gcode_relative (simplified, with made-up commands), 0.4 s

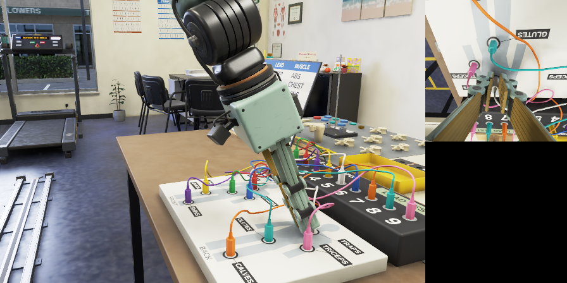R 789 -650 840, 42 -7 -91, 17 99 0, 12. Base. Camera 454 -1122 1117, 33 91 -25, 94 -34 0

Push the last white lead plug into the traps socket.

G91 G1 X-0.1 Y-0.3 Z1.2 A0.0 B0.1 C-0.1 S27.3
